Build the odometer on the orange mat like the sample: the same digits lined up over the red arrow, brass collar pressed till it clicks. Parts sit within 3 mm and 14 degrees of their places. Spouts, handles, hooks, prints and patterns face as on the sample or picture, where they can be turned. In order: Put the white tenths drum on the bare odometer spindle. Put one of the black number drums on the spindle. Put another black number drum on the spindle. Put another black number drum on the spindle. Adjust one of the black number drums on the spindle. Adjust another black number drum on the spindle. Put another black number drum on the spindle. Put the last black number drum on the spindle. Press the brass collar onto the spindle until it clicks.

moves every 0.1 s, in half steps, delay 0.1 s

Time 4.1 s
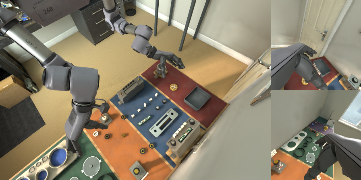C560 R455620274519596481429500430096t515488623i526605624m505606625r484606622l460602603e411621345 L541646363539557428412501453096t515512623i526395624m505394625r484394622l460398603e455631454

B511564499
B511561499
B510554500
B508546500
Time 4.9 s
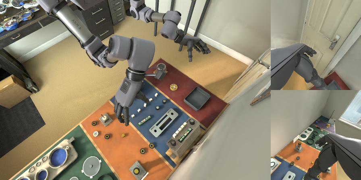C560 R491620297519596481429500430096t515488623i526605624m505606625r484606622l460602603e449621370 L577646386538558428411501454096t515512623i526395624m505394625r484394622l460398603e493631479

hold
hold
hold
hold
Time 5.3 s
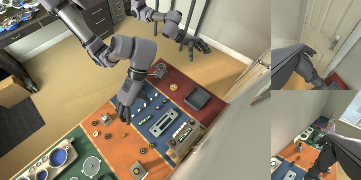C560 R492620297519596481429500430096t515488623i526605624m505606625r484606622l460602603e450621371 L578646386538558428411501454096t515512623i526395624m505394625r484394622l460398603e495631480

hold
hold
Rm500496500
Rm500476497r501484501l501495502
Rm500449480r504456492l506472506
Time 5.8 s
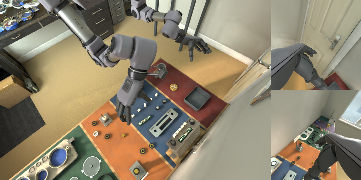C560 R492620298519596481429500430096t515488623i526605624m505604625r484606622l460602603e450621371 L578646386538558428411501454096t515512623i526395624m505394625r484394622l460398603e495631480

Ri500499500m500444456r505438465l512443491
Rm500464456r503452447l511442462
Rm500487472l506466453
Rm500497491r500496479l501491468
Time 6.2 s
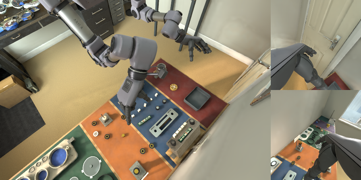C560 R492620298519596481429500430072t515488623i526604625m505545582r489541580l473538583e451621371 L578646386538558428411501454096t515512623i526395624m505394625r484394622l460398603e495631480

Rm500499495r500499493l500501487
Rr500500496l500500495
R498502499
R494506495497504500500
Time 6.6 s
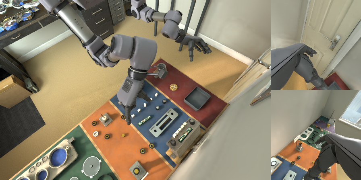C560 R492620298519596481429500430071t515488623i526604624m505543575r489539567l473537560e451621371 L578646386538558428411501454096t515512623i526395624m505394625r484394622l460398603e495631480

R484512488494508501500
R474518481490514500500
R465522476486518502500
R456528472480520503500
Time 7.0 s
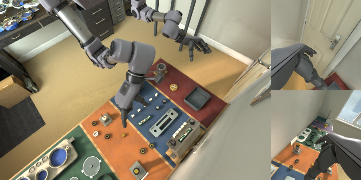C560 R488623294517595475423496436071t515488623i526604624m505543575r489540566l473537559e448623370 L578646386538558428411501454096t515512623i526395624m505394625r484394622l460398603e495631480

R445532466476524502500
R436536462472526501500
R427534458466526502500
R417536458462526501500
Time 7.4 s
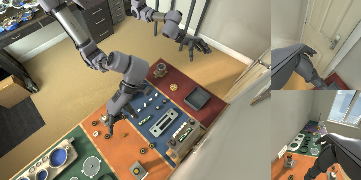C560 R475630286509589455414485452071t515488623i526604624m505543575r489540566l473537559e439626371 L578646386538558428411501454096t515512623i526395624m505394625r484394622l460398603e495631480

R411532458459524502500
R410528460454518501500
R404524461447514500500
R404520465446508499500
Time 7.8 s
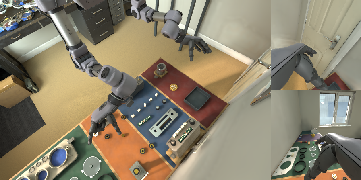C560 R455635276499570428408472473071t515488623i526604624m505543575r489540566l473537559e422630371 L578646386538558428411501454096t515512623i526395624m505394625r484394622l460398603e495631480

R408514469447502498500
R410510473445492496500
R417508478448484493500
R423508482452474491500
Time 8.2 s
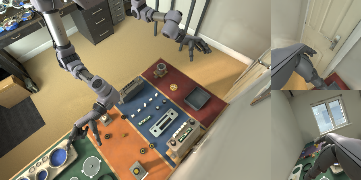C560 R436637269502536407408465484071t515488623i526604624m505543575r489540566l473537559e401630373 L578646386538558428411501454096t515512623i526395624m505394625r484394622l460398603e495631480

R434506485457464490500
R443508490464454491500
R456514492476440489500
R479524492492428491500
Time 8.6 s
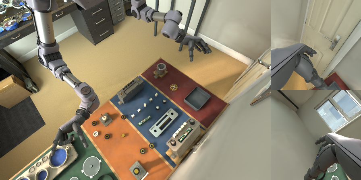C560 R423638266532507405412464468071t515488623i526604624m505543575r489540566l473537559e378624374 L578646386538558428411501454096t515512623i526395624m505394625r484394622l460398603e495631480

R502534491510422500500
R524542495524424511500
R539546502530430520500
R547546508530438527500
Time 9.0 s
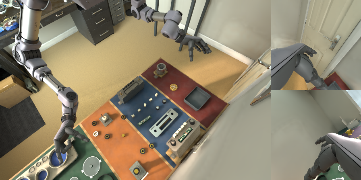C560 R427646266576516438444469423071t515488623i526604624m505543575r489540566l473537559e359610369 L578646386538558428411501454096t515512623i526395624m505394625r484394622l460398603e495631480

R546544515528442533500
R542538521524446535500
R532530527520448533500
R526526532517450530500
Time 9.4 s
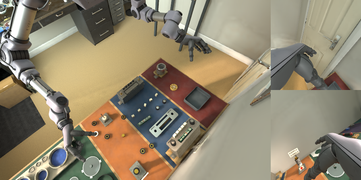C560 R436656271587544479487478403071t515488623i526604624m505543575r489540566l473537559e353601360 L578646386538558428411501454096t515512623i526395624m505394625r484394622l460398603e495631480

R515522534516454529500
R508516536515456526500
R501512536514458525500
R495508534512460521500
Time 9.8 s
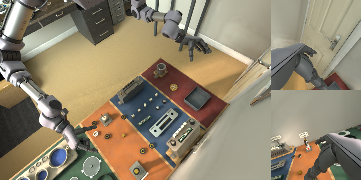C560 R439661280578562513524491403071t515488623i526604624m505543575r489540566l473537559e352595353 L578646386538558428411501454096t515512623i526395624m505394625r484394622l460398603e495631480

R492506531511466518500
R488502529511470516500
R488502526508474513500
R487500520506478512500
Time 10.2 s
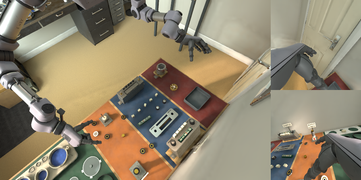C560 R436663288563569536547503412071t515488623i526604624m505543575r489540566l473537559e351589348 L578646386538558428411501454096t515512623i526395624m505394625r484394622l460398603e495631480

R491498516506484509500
R493498512505488506500
R495498506503492502500
hold
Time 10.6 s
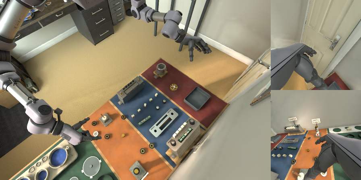C560 R434663291554571545556509418071t515488623i526604624m505543575r489540566l473537559e350587345 L578646386538558428411501454096t515512623i526395624m505394625r484394622l460398603e495631480

hold
R501490498t500501500i500497501
R501482496500498500500t500504501i499492501
R501484488499492502500t500507501i499489501
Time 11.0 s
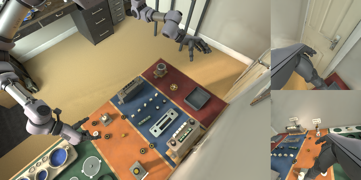C560 R434661291554571546557509418070t515489623i526603625m505543575r489540566l473537559e350585345 L578646386538558428411501454096t515512623i526395624m505394625r484394622l460398603e495631480

R502494484498486503500t500509501i499488500
R504504488495478504500t500511501i499489495
R502512494494472505500t500510498i499489491
R501516498494468505500t500511493i499490487
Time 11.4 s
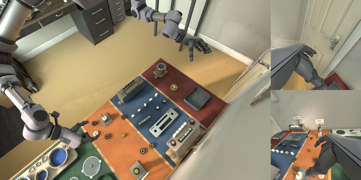C560 R434661289546573550567508426051t515500625i524587623m505543575r489540566l473537559e353588343 L578646386538558428411501454096t515512623i526395624m505394625r484394622l460398603e495631480

R503516500492466507500t500511488i499491489
R503514500491464506500t500511486i500497493
R503514500489462504500t500510490i500497497
R504514501489462504500t500504495i500497499
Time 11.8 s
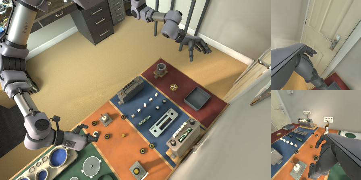C560 R434664289529578555583507445031t515514611i524577610m505543575r489540566l473537559e362597342 L578646386538558428411501454096t515512623i526395624m505394625r484394622l460398603e495631480

R506514502490464503500t500503499
R506514502490462503500t500504499
R504514501490462503500t500502500
R507514500489462502500
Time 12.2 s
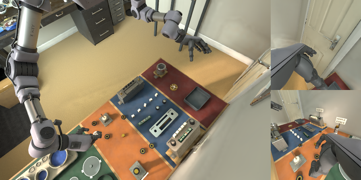C560 R434668289512582555595506470024t515519608i523574610m505543575r489540566l473537559e372603339 L578646386538558428411501454096t515512623i526395624m505394625r484394622l460398603e495631480

R507514500489462502500
R506514502490462500500
R504514501490464500500
R503514502488462499500
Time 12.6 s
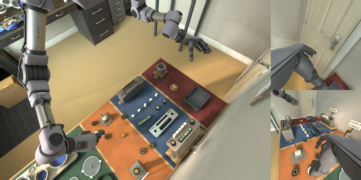C560 R435671289497587550600505497024t515520609i523574610m505543575r489540566l473537559e384608337 L578646386538557428411501454096t515512623i526395624m505394625r484394622l460398603e495631480

R503514502490462497500
R503514502490462497500
R503514502490462497500
R503514502490464497500
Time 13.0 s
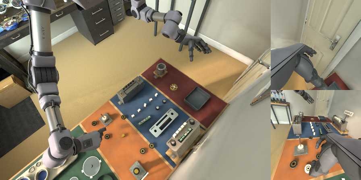C560 R435674289487591540597503525024t515520609i523574610m505543575r489540566l473537559e393610335 L578646386538557428411501454096t515512623i526395624m505394625r484394622l460398603e495631480

R503514502491464496500
R500514503492462494500
R500514503492462494500
R500514503492462494500
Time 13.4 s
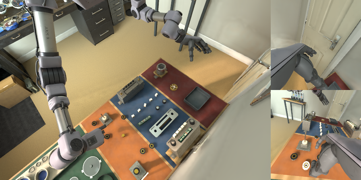C560 R435677289481594529587502550024t515520609i523574610m505543575r489540566l473537559e401611334 L578646386538557428411501454096t515512623i526395624m505394625r484394622l460398603e495631480

R500514503492462494500
R498514503493464492500
R498514503495464494500
R498514503495466494500
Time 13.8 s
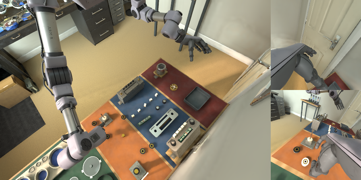C560 R434681290479596518570501572024t515520609i523574610m505543575r489540566l473537559e408612334 L578646386538558428411501454096t515512623i526395624m505394625r484394622l460398603e495631480

R498512503496468492500
R496512502498470493500
R496514502498474493500
R496514502498476493500
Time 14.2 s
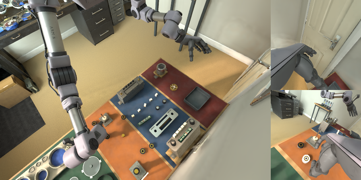C560 R434683290481598511551500586024t515520609i523574610m505543575r489540566l473537559e413612334 L578646386538558428411501454096t515512623i526395624m505394625r484394622l460398603e495631480

R493516502496478495500
R493518502498484496500
R492520504500490497500
R493514502
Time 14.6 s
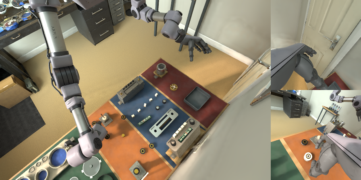C560 R433687290484598507538499592024t515520609i523574610m505543575r489540566l473537559e416613334 L578646386538558428411501454096t515512623i526395624m505394625r484394622l460398603e495631480

R497508500
hold
R500500500
hold
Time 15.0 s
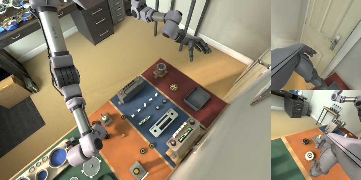C560 R432689290484598507537500593024t515520609i523574610m505543575r489540566l473537559e416612334 L578646386538557428411501454096t515512623i526395624m505394625r484394622l460398603e495631480

hold
hold
R492506501
R483514502
R482520504
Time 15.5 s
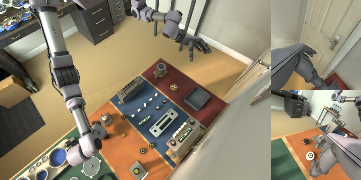C560 R431690291484598507537499593024t515520609i523574610m505543575r489540566l473537559e416613334 L578646386538557428411501454096t515512623i526395624m505394625r484394622l460398603e495631480

R488520503
R494518501
R497514500
hold
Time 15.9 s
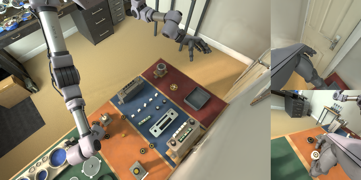C560 R428694291484598507537499593024t515520609i523574610m505543575r489540566l473537559e417612333 L578646386538558428411501454096t515512623i526395624m505394625r484394622l460398603e495631480

hold
Rt500499500
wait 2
R500502500t500503500i500496500
Rt500505500i500495500
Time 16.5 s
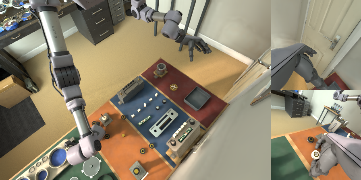C560 R428694291484598507537500593024t516520608i523574610m505543575r489540566l473537559e417611333 L578646386538558428411501454096t515512623i526395624m505394625r484394622l460398603e495631480

hold
Ri500495500
Ri500495500
Ri500495500
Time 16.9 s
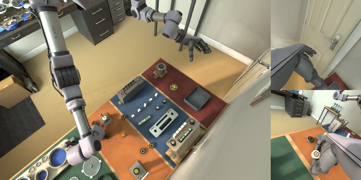C560 R428694291484598507537500593017t516524608i523567610m505543575r489540566l473537559e418611333 L578646386538557428411501454096t515512623i526395624m505394625r484394622l460398603e495631480

Rt500502500i500495500
Rt500503500i500495500
R503492502t499500500i500499499
R506480505t500501500i500499499m500500497r500501498l500500498
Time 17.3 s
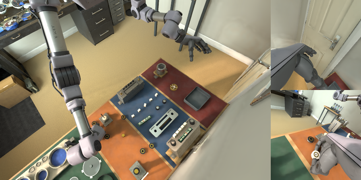C560 R429694291484598507537500593014t516525608i522563610m505543575r489540566l473537559e418611333 L578646386538557428411501454096t515512623i526395624m505394625r484394622l460398603e495631480

R511470506500508503500t501503499i500497498r500500497
R515466506500518500500i500497499m500500497r500500497l500500498
R515470506500528500500m500500497r500500497l500501498
R512476507500534500500
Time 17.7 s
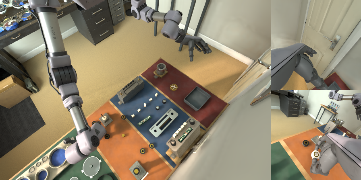C560 R431688292484598508545500589013t516526608i522563609m505543571r489540563l473537557e412614337 L578646386538558428411501454096t515512623i526395624m505394625r484394622l460398603e495631480

R512480507501538498500t500502500m500500498r500501498l500501498
R511482506501538498500
R509482504501538498500
R509484504501538498500
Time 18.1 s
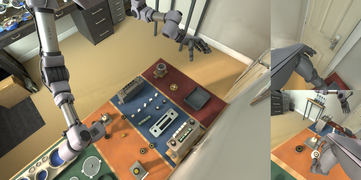C560 R434683294487598512568500574013t516526609i522564610m505543569r489541561l473539555e401616339 L578646386538558428411501454096t515512623i526395624m505394625r484394622l460398603e495631480

R508484506500540500500
R508484506500538500500
R508484506501538498500
R506486505500538497500
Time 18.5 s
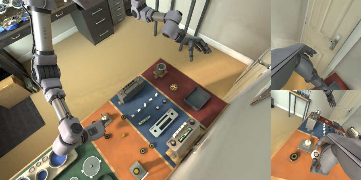C560 R436680295490598516586500551013t516526609i522564610m505543569r489541561l473539555e390615343 L578646386538558428411501454096t515512623i526395624m505394625r484394622l460398603e495631480

R505486506498538499500
R505484506500538500500
R507484508501538498500
R505484506501538498500
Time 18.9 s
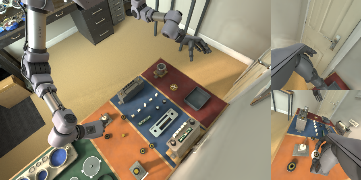C560 R438676297495598517597500525013t516526609i522564610m505543569r489541561l473539555e378612346 L578646386538558428411501454096t515512623i526395624m505394625r484394622l460398603e495631480

R504484508500538500500
R504484508500538500500
R504484508498538499500
R503484510498538499500
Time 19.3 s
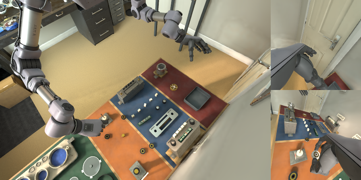C560 R439673298501598518600500497013t516526609i522564610m505543569r489541561l473539555e368608350 L578646386538558428411501454096t515512623i526395624m505394625r484394622l460398603e495631480

R502484511501538498500
R500484510501538498500
R498484509500538500500
R498484513500538500500
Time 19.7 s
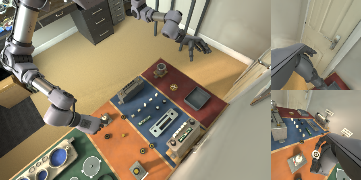C560 R439669300506598517595500468013t516526609i522564610m505543569r489541561l473539555e359604354 L578646386538558428411501454096t515512623i526395624m505394625r484394622l460398603e495631480

R498484513500538500500
R496486512500538500500
R495486514500538500500
R495486514500540500500
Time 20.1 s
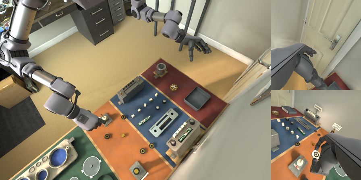C560 R439666303510598515582500443013t516526609i522564610m505543569r489541561l473539555e353601360 L578646386538558428411501454096t515512623i526395624m505394625r484394622l460398603e495631480

R495488514500538500500
R494488515500538500500
R491488516500538500500
R492490517498538499500
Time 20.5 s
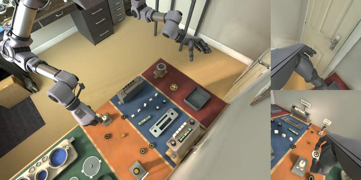C560 R438663306514598511563500422013t516526609i522564610m505543569r489541561l473539555e351603368 L578646386538558428411501454096t515512623i526395624m505394625r484394622l460398603e495631480

R498494519500536500500
R503498520500534500500
R507508518500530500500
R509520514500522500500
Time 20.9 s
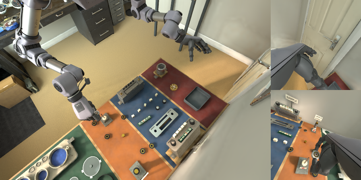C560 R437662310517598507540499408013t516526609i522564610m505543569r489541561l473539555e355610380 L578646386538558428411501454096t515512623i526395624m505394625r484394622l460398603e495631480

R508524509500514500500
R505526504499508502500
R502518501
hold
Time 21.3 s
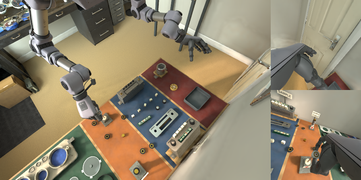C560 R439667311517598505531499405013t516526609i522564610m505543569r489541561l473539555e365618391 L578646386538558428411501454096t515512623i526395624m505394625r484394622l460398603e495631480

hold
hold
hold
R500504500503500500500
R501506498504500501500
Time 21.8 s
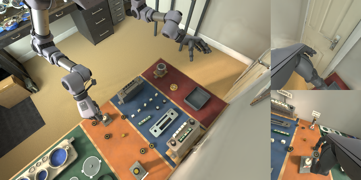C560 R439667311517598505531499405013t516526609i522564610m505543569r489541561l473539555e366618392 L578646386538558428411501454096t515512623i526395624m505394625r484394622l460398603e495631480

R502506497506500502500
R502506497506500502500
R501508498
R500510500
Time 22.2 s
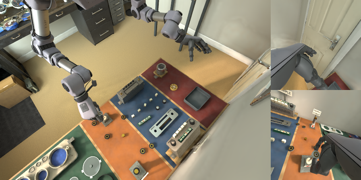C560 R439669311516598509531503405013t516526609i522564610m505543569r489541561l473539555e367619390 L578646386538558428411501454096t515512623i526395624m505394625r484394622l460398603e495631480

R500514500
R500516500
R499520502
R499528502
